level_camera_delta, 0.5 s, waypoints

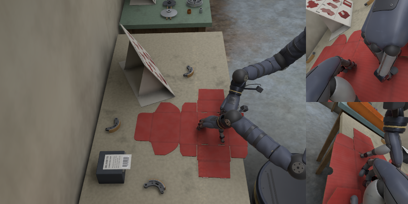R 291 1238 1133, -5 99 -9, -47 -10 -87, 30, tips 16 16 107, 16 78 108, 6 43 74, -10 40 66, -21 39 60. L 197 1237 1068, -3 100 1, 65 3 -76, 96, tips 15 13 123, 21 -106 124, 4 -110 125, -13 -107 122, -28 -104 102. Base. Camera 1251, -5 69 72, 100 7 0

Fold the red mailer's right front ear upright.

R492439557500500500501t500500500i500500500m500500500r500500500l501500499 L504513499498499497494t509493502i500500500m500517502 B500500500
